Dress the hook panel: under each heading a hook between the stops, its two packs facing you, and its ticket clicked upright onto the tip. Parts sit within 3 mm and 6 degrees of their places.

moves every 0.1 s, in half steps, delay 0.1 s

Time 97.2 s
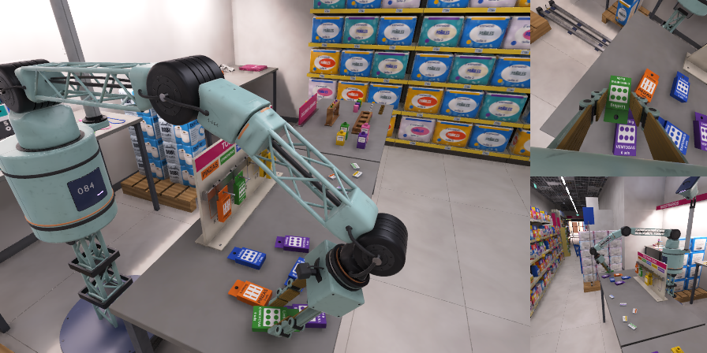C530 R506663367447583518500479598054e460537402

R500468596548446495500
R498470598549448494500
R496472598549448494500
R497478599551448495500
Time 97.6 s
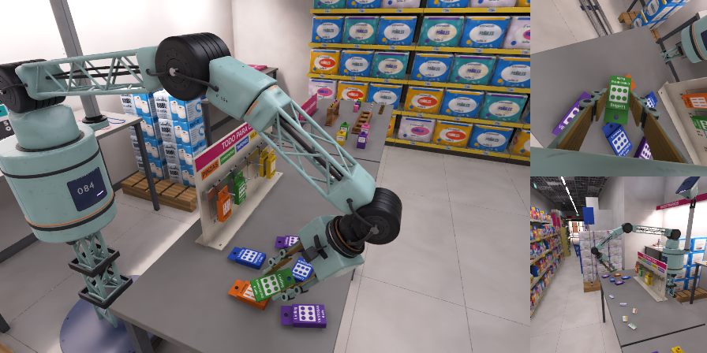C530 R505656390443578523458447574054e464526413

R496478601551448495500
R496480601550450492500
R496480601550452492500
R495480602553452492500
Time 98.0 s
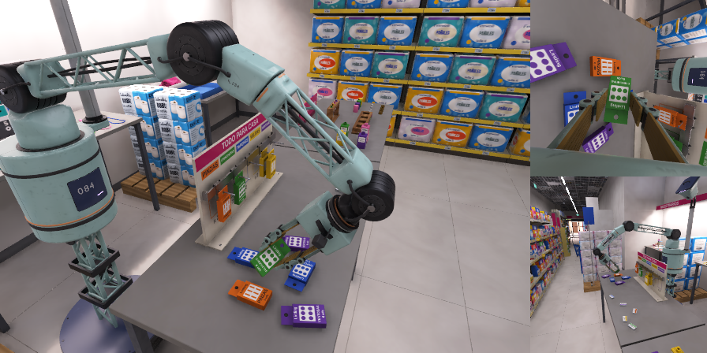C530 R504652411437573527434432531054e468521424

R495482602553452492500
R493484601551454490500
R493484601553454489500
R492484600554454490500
